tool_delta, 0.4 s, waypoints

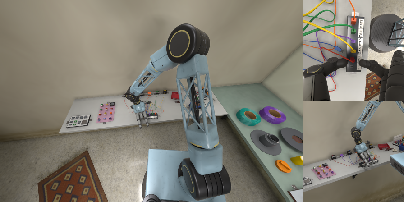R -72 784 489, 23 97 -3, 11 -6 -99, 31, tips 0 -28 158, 30 117 164, 0 25 160, -30 122 160. Camera 832, 0 77 64, 100 0 0

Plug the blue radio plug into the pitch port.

R502500468497493446500t500500500i500507493m500500500r500504496
